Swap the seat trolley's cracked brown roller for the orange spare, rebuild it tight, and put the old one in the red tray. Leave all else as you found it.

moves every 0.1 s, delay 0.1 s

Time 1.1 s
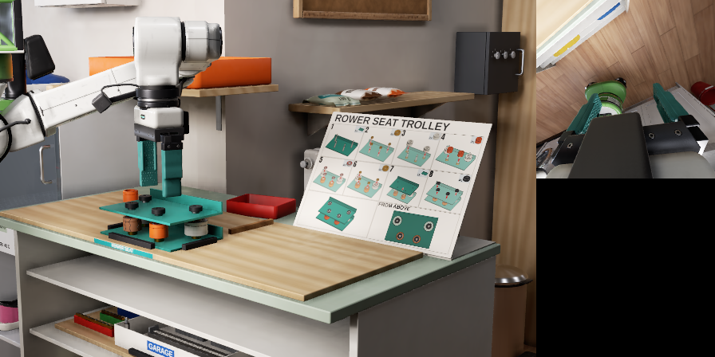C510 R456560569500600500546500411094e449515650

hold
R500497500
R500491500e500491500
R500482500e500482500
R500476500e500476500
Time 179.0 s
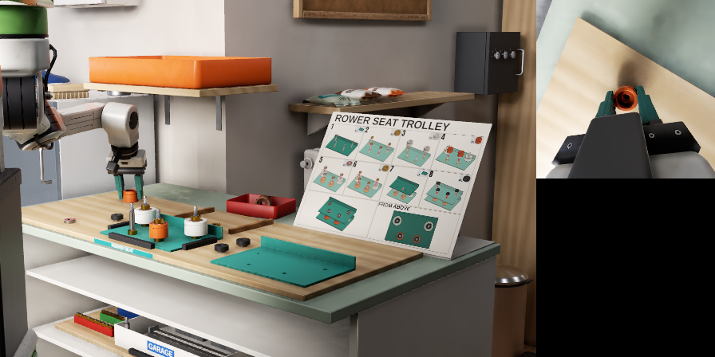C510 R409605784502593537600500495039e374546687

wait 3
R500492499
R500484497
R498475486500502500500e476494496
R497472471500505500500e460497491
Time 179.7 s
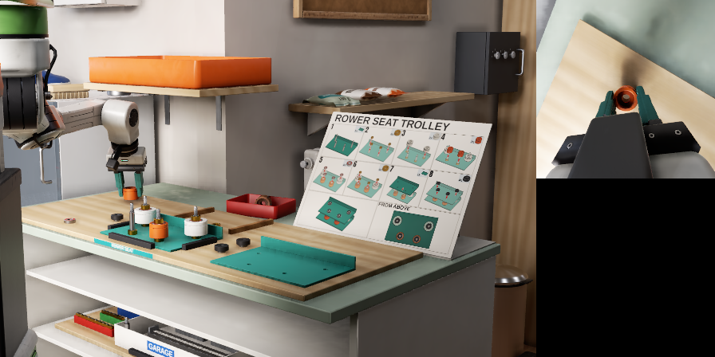C510 R409604784502593537600500495039e372545687

R495475456499509500500e449503483
R495482445499511500500e448509478
R495486439499512500500e450512474
R495485435499512500500e454511472
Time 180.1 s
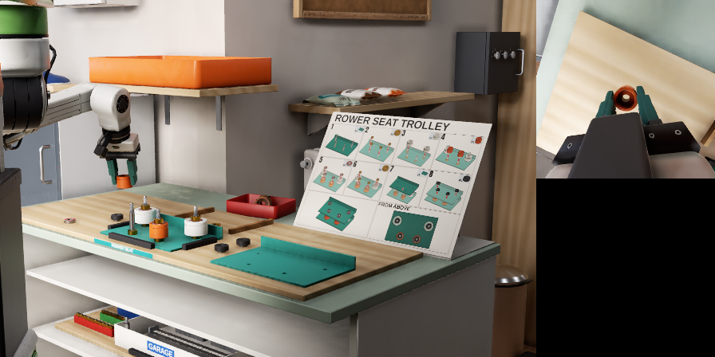C510 R407593771505593538599500486039e353546681

R495486434498513500500e458507472
R497486434499513499500e463506472
R504488435499513500500e470506475
R513491435499514500500e480506481
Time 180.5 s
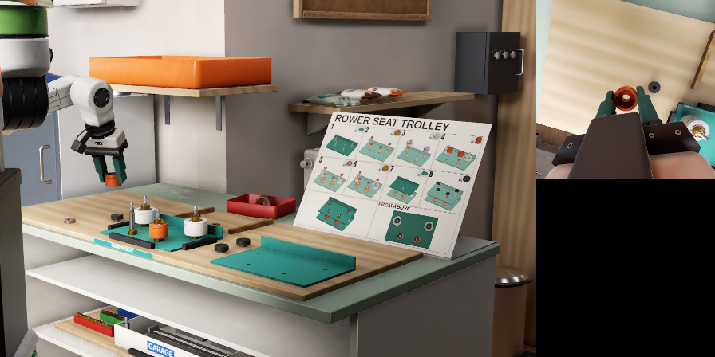C510 R405586741512592536594500467039e335550669

R522494437498514500500e489506488
R528496438499514500500e496506494
R531496438499514500500e502505499
R532497439499514500500e505504503
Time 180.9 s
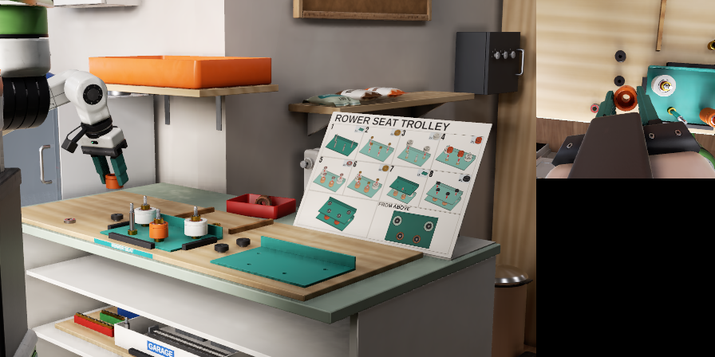C510 R411584718518593533588500452039e329552663

R529499444499513500500e507505505
R525503452500511500500e509506506
R517505468500508500500
R509507484
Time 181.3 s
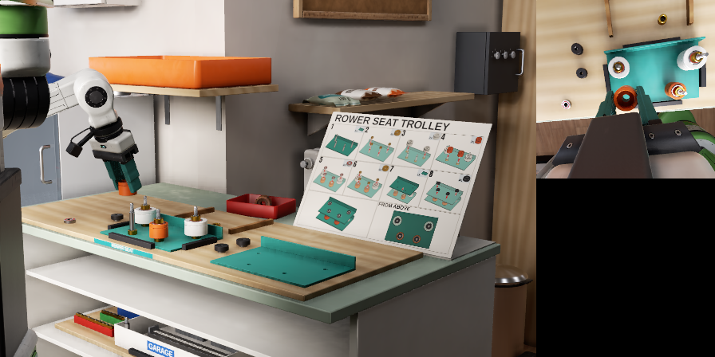C510 R423583694524593529577500436039e332554665

R503505494
R501502498
hold
hold
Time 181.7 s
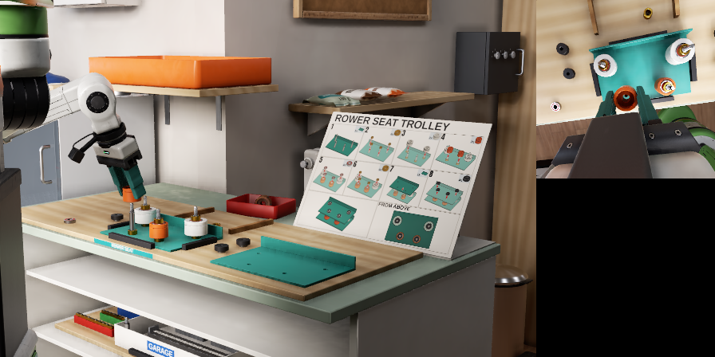C510 R426585688525593528574500433039e333556665

R499502501
R499505501
R499510500
R500515499
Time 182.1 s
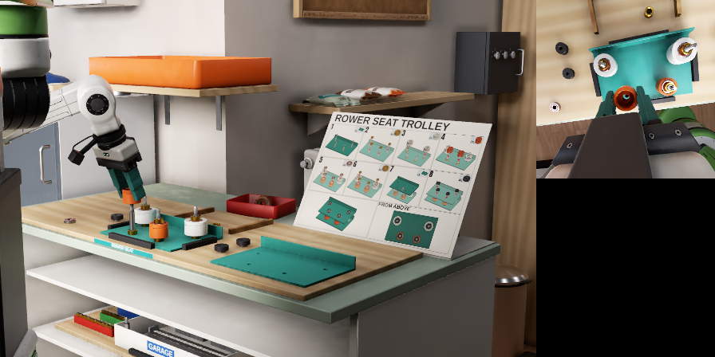C510 R426587688525593528574500433039e332557665

R500520499
R500522500
R500523500
R500522500
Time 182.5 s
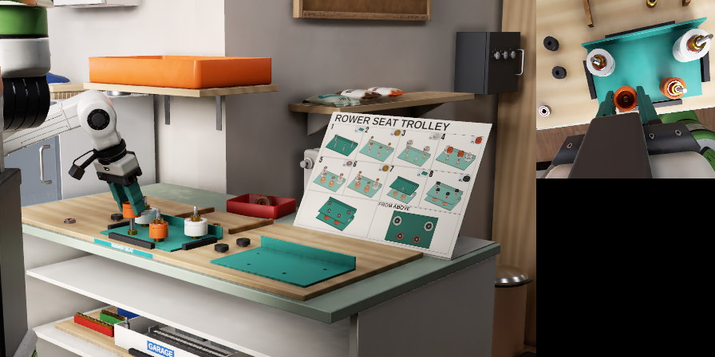C510 R426595688525593528574500433039e332562661

R500516500
R500510500
hold
R500501500
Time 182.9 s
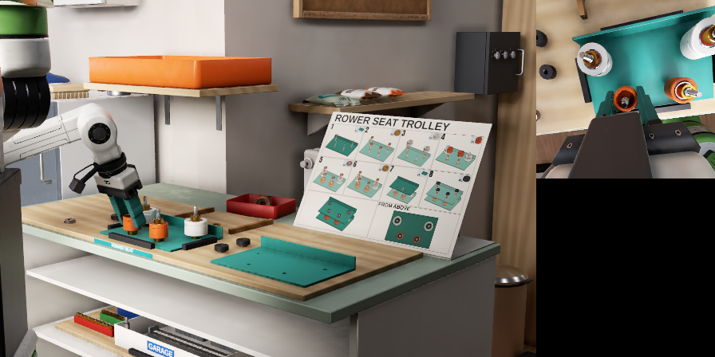C510 R426602688525593528574500433039e331566658

hold
hold
R500500500500500500513
hold
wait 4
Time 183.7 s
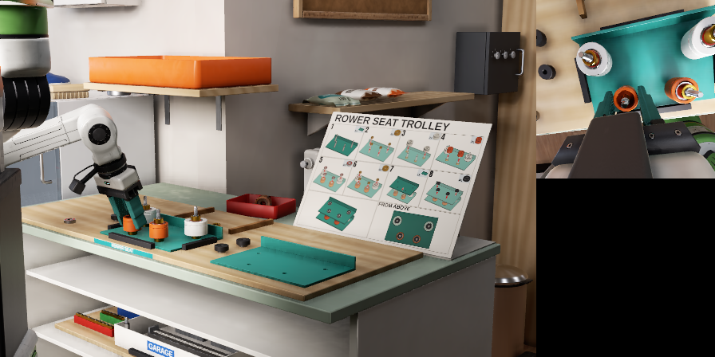C510 R426602688525593528574500433048e331566658

hold
hold
R500492500e499493504
R500482500e498489507
R499470500500499499500e500484510
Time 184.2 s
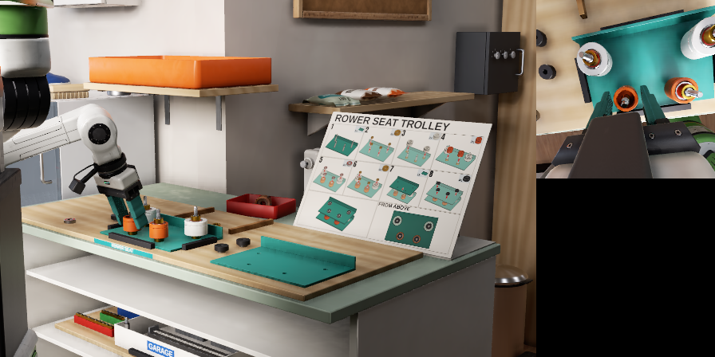C510 R426601688525593528574500433052e331565659

R497463502499495497494e499483509
R489466508498485492500
R480474514496473487490
R474486518494462481500
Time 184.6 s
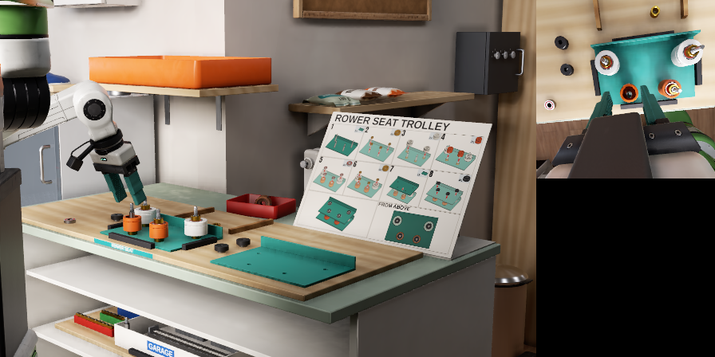C510 R424587690527592529580495440052e330560661

R472495519492455476500
R472501519490453473500e494543454
R474503518488453472500e501542456
R475505518487455471500e509542459
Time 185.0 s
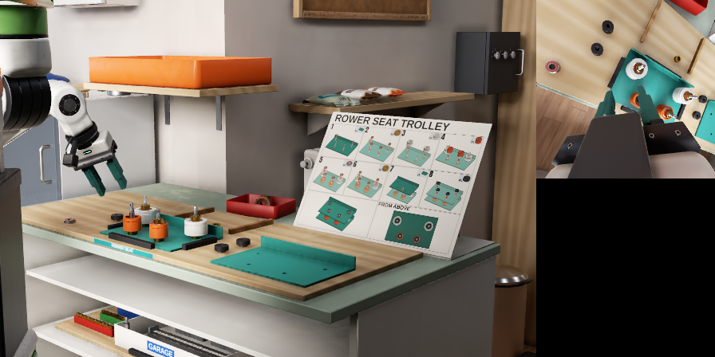C510 R414584696534586537594467489042e325573645

R475505517486456470500e516542462
R475505517485457469500e521540465
R475504517484458468500e526536470
R475504517483460467500e528532475
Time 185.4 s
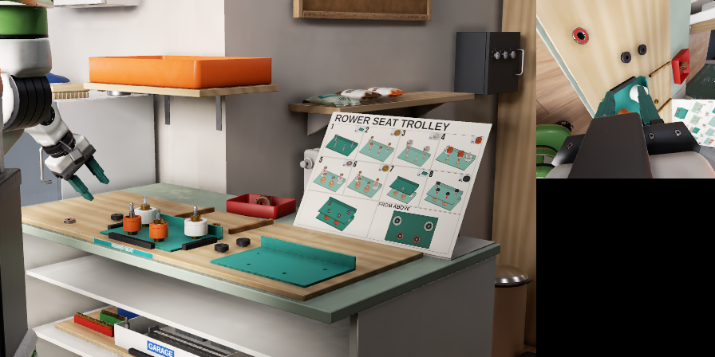C510 R402586705544577547551436558042e331590629

R475505517482461465500e529528479
R476508517482463464500e531526480
R476511517482466463500
R476515517484469461500
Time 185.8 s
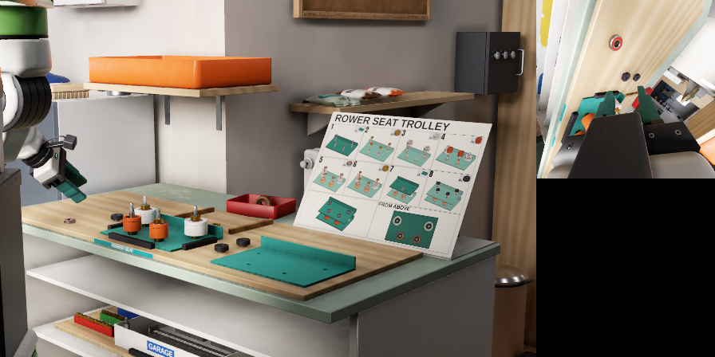C510 R391588712551566555478448583042e343603619

R477518516485473462500
R482516512489480470500
R488511509492487479500
R494506505496493489500
